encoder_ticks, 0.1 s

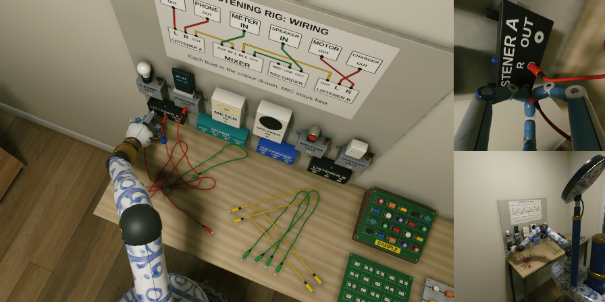R joints -28 44 19 94 63 -44 147, 665 352 110, 90 8 -43, -43 28 -86, 8, tips 0 -9 130, 12 6 131, -11 7 131. Torso joints 461. Base. Camera 199 -103 1282, 35 13 -93, 38 -92 1
1731,2544,2259,3118,2763,1549,3725,8,0,-9,130,12,6,131,-11,7,131,461,0,0,2048

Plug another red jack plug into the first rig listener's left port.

1733,2546,2257,3112,2758,1549,3727,0,0,-6,127,1,1,123,-1,1,123,461,0,0,2048
